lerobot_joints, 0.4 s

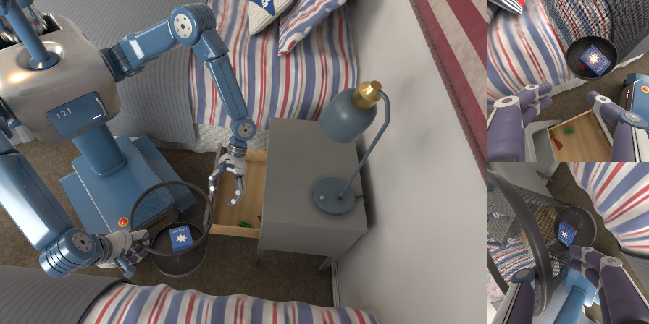R joints 130 -8 65 35 -70 72, 634 -51 481, -8 45 -89, 16 -88 -45, 1, tips 0 -9 144, 12 9 145, -12 9 145. L joints 135 26 96 43 -37 -39, 616 227 406, 33 -60 -73, -93 -34 -14, 53, tips 0 38 146, 12 -32 147, -12 -32 147. Torso joints 489. Camera 990 -12 1256, -43 37 -83, 63 78 2
{"right_j1.pos": 130.2, "right_j2.pos": -8.3, "right_j3.pos": 65.0, "right_j4.pos": 34.6, "right_j5.pos": -69.6, "right_j6.pos": 72.2, "right_grip.pos": 1, "right_thumb_x.pos": 0.0, "right_thumb_y.pos": -9.1, "right_thumb_z.pos": 143.7, "right_index_x.pos": 11.5, "right_index_y.pos": 9.0, "right_index_z.pos": 145.4, "right_middle_x.pos": -11.5, "right_middle_y.pos": 8.8, "right_middle_z.pos": 145.3, "left_j1.pos": 135.5, "left_j2.pos": 26.2, "left_j3.pos": 95.6, "left_j4.pos": 43.4, "left_j5.pos": -37.0, "left_j6.pos": -38.8, "left_grip.pos": 42, "left_thumb_x.pos": 0.0, "left_thumb_y.pos": 38.2, "left_thumb_z.pos": 145.5, "left_index_x.pos": 11.5, "left_index_y.pos": -32.0, "left_index_z.pos": 146.6, "left_middle_x.pos": -11.5, "left_middle_y.pos": -32.0, "left_middle_z.pos": 146.6, "t1.pos": 489.2}

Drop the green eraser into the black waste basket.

{"right_j1.pos": 130.2, "right_j2.pos": -7.9, "right_j3.pos": 65.1, "right_j4.pos": 35.3, "right_j5.pos": -69.9, "right_j6.pos": 71.7, "right_grip.pos": 0, "right_thumb_x.pos": 0.0, "right_thumb_y.pos": 11.6, "right_thumb_z.pos": 130.9, "right_index_x.pos": 11.5, "right_index_y.pos": -3.2, "right_index_z.pos": 140.5, "right_middle_x.pos": -11.5, "right_middle_y.pos": -7.2, "right_middle_z.pos": 138.3, "left_j1.pos": 122.2, "left_j2.pos": 27.3, "left_j3.pos": 97.9, "left_j4.pos": 73.2, "left_j5.pos": -25.3, "left_j6.pos": -58.3, "left_grip.pos": 36, "left_thumb_x.pos": 0.0, "left_thumb_y.pos": 32.8, "left_thumb_z.pos": 145.2, "left_index_x.pos": 11.5, "left_index_y.pos": -28.4, "left_index_z.pos": 146.4, "left_middle_x.pos": -11.5, "left_middle_y.pos": -28.5, "left_middle_z.pos": 146.4, "t1.pos": 489.4}
